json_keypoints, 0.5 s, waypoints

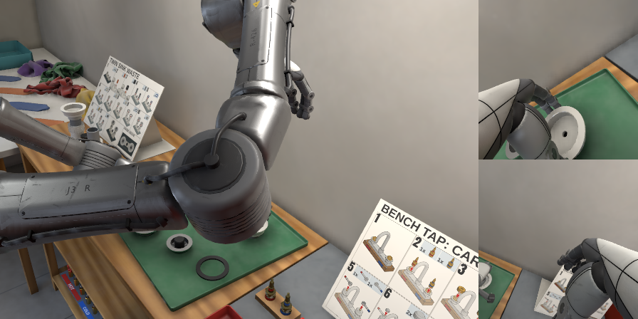R 668 -143 489, 0 0 -100, 100 0 0, 104, tips 9 -10 133, 25 112 135, 7 113 135, -11 113 131. L 764 44 47, 1 1 -100, -95 -31 -1, 81, tips 11 -2 134, 26 -99 135, 6 -100 135, -11 -43 66. Base. Camera 239 -785 843, 42 75 -51, 88 -46 5
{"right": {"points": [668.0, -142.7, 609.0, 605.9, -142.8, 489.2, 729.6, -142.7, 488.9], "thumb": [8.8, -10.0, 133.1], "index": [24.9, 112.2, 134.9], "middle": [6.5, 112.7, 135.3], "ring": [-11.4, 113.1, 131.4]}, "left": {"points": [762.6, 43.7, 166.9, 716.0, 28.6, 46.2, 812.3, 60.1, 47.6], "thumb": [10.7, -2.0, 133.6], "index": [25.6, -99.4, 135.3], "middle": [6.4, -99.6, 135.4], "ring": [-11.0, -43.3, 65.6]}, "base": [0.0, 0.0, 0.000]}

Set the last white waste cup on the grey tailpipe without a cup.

{"right": {"points": [667.9, -142.0, 609.1, 605.9, -142.1, 489.2, 729.6, -142.1, 489.0]}, "left": {"points": [760.1, 52.5, 190.1, 720.9, 39.6, 69.4, 803.1, 66.5, 70.8], "thumb": [11.0, -12.2, 134.4], "index": [25.2, -94.6, 135.9], "middle": [6.4, -95.3, 135.3], "ring": [-11.1, -45.4, 60.7]}, "base": [-0.1, 0.1, 0.000]}
